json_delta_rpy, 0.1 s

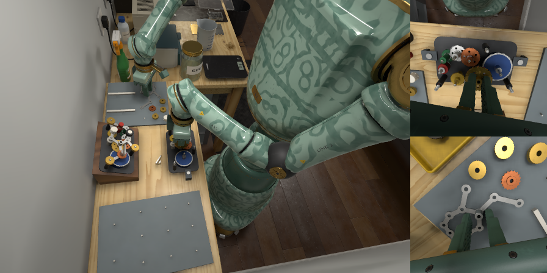R 446 -274 36, 1 0 -100, 48 88 1, 23. L 361 15 95, 1 1 -100, 23 97 1, 10. Base. Camera 449 394 731, -22 -50 -84, -97 23 12

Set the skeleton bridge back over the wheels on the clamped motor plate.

{"right": {"position": {"x": -0.7, "y": 0.2, "z": -2.3}}, "left": {"position": {"x": 0.3, "y": 0.0, "z": -4.3}, "grip": 0.00}}
